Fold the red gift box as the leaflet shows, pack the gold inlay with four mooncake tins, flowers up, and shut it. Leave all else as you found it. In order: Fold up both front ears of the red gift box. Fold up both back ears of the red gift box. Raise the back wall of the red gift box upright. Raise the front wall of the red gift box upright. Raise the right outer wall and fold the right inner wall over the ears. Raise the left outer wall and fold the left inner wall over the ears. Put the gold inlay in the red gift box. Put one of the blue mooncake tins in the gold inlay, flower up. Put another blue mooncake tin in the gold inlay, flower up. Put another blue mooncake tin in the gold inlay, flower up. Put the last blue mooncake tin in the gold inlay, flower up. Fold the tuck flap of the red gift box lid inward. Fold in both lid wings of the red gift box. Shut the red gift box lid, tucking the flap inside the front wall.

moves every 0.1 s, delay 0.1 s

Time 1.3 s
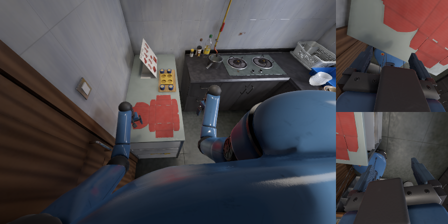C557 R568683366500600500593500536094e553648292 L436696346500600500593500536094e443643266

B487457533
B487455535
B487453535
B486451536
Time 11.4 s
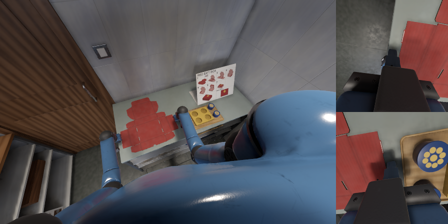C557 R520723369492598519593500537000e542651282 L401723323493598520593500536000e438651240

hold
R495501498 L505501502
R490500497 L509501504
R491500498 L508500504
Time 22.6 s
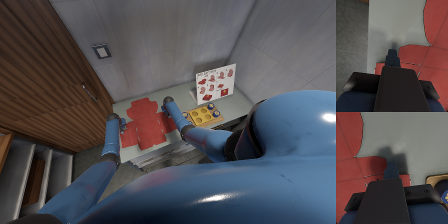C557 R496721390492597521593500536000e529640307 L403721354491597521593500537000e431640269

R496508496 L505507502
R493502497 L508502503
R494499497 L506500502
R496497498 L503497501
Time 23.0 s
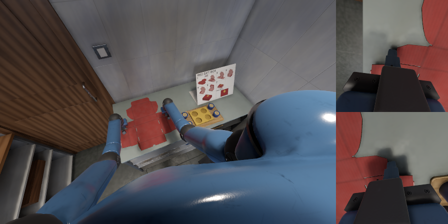C557 R494723389492597522593499536000e528640307 L405723354491597521593501536000e432640270

R496490498 L504490502
R494483498 L506482502
R491479497 L509479503
R489480495499500501500 L511480504
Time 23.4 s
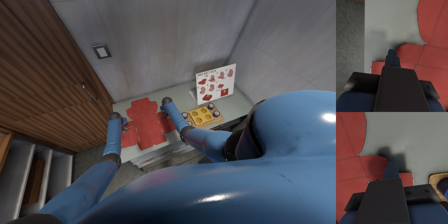C557 R493716388493597522593499536000e528641304 L406716355490597520593502537000e433641268

R487482494 L514482504
R489487495 L512487504
R502501501 L498501499
R517517506 L484516493
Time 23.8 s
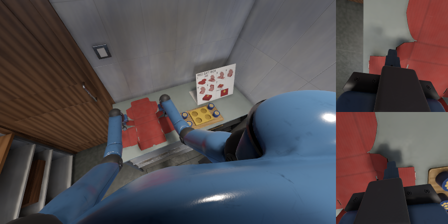C557 R491711388492597521593499536000e528641304 L408711356491597521593501536000e434641268

R517527507 L483527493
R508528504 L491529497
R499518499 L500518500
R494505497 L506505502
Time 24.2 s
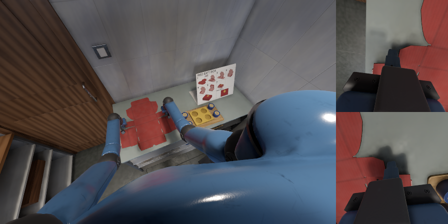C557 R495722389492597521593500536000e529640306 L404722354491597521593501536000e432640269

R493495496499500504500
R493490497497500508500 L502499500
R491487496495500512500
R486484495494500515500
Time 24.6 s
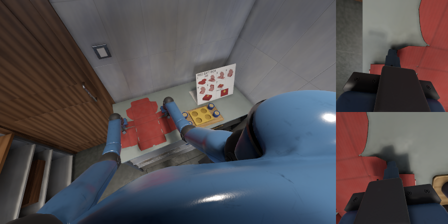C557 R491718388481597517593512536000e530641306 L405722355491597521593501537000e432640270

R480481492495500512500
R473480490497500508500
R466486487
R462492486
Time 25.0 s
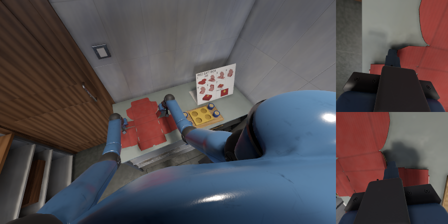C557 R480711383469594512590525535000e529641304 L405722355491597521593501536000e432640269

R463504485
R466515487
R475521491
R484522494 L501499500501500499500
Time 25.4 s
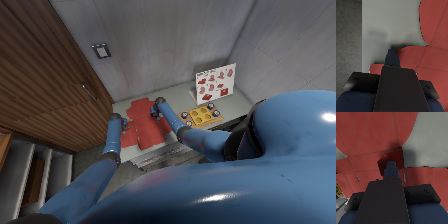C557 R466716378469594512590525535000e523640304 L406722355491597521593501536000e432640270

R491521496 L503496501502500496500
R495518498 L505492502503500492500
R497511499 L509487503504500488500
L514486505505500486500
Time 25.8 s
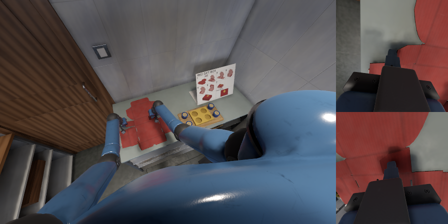C557 R463721379469594513590525535000e519637308 L407718356502597526592489537000e431641269

L519484508504501488500
L525484511503501491500
L532486514
L535491515500500498500
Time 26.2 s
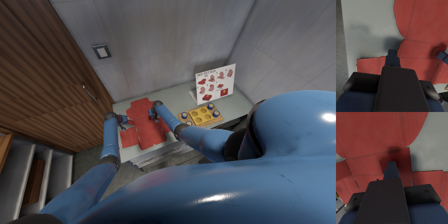C557 R463721378469594513590525535000e520637308 L418711360514594530590475535000e432642267

L535502516
L533513515
L526521512
L518524508
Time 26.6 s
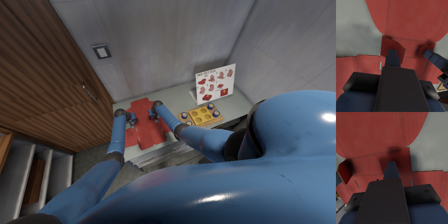C557 R463721378469594513590525535000e519637308 L432715365515594530590475535000e437639272

L510522505
L505518504
L502511503
hold
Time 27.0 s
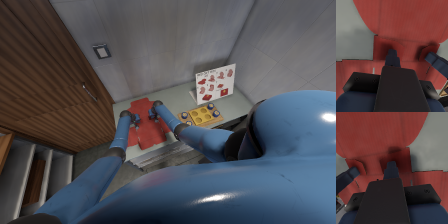C557 R463721379469594513590525535000e519637309 L435721367515594530590475535000e437637277

R499511496
hold
R500509497 L500505501
R502500499 L496496500500499500500
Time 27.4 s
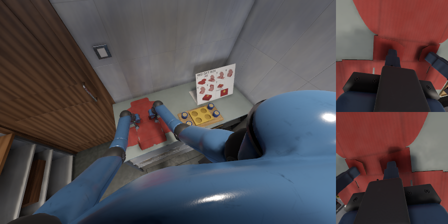C557 R463721379469594513590525535000e519638308 L435721367515594530590475535000e437637276

R507489501499499500500 L491485498
R514477506500498500500 L483475494500499501500
R521472508500499499500 L477473489500499502500
R528478510502499496500 L471481485499499505500
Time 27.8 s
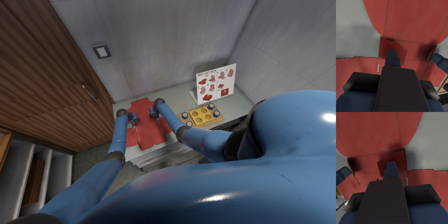C558 R469713379469594512590525536000e524640304 L429712363513595530590476537000e437641268

R530486512503500493500 L470490481497499508500
R520486515504500491500 L489499470497500508500
R507482516504500489500 L511504462498501507540
R497480513504500488500 L524506467500506506540
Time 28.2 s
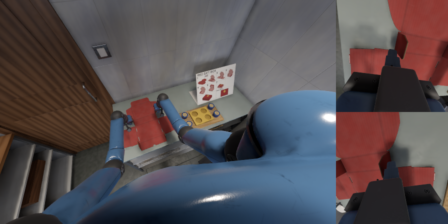C557 R477706386482597517592511538000e525640305 L424710351502596526592487537000e439646257

R491480509504500490536 L528504480502512504540
R487487503503500494500 L526503493502517503540
R486497498 L524504502502519502540
R489505497 L523504506502519501537
